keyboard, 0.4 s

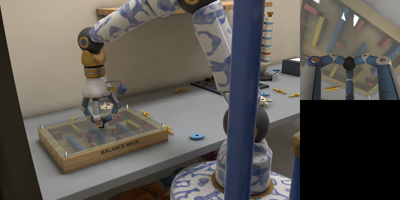R -162 372 909, 3 100 0, -84 2 -53, 23, tips 0 -22 132, 17 9 132, -16 9 132. Base. Camera 433, -1 32 95, 100 3 0

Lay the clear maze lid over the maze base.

> f4 z4 thumb 0 -15 7 index 20 10 13 middle -19 10 13
